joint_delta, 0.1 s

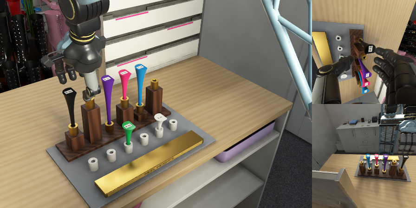R joints -15 31 -5 103 -4 25 6, 803 122 260, 36 -1 -93, 92 14 35, 57, tips 0 -41 176, 30 39 178, 0 39 178, -30 39 178. Torso joints 666. Camera 34 353 736, 70 -44 -57, -51 -86 3

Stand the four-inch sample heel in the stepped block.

R531463508566502472473501t500500500i500501500m500500500r500501500
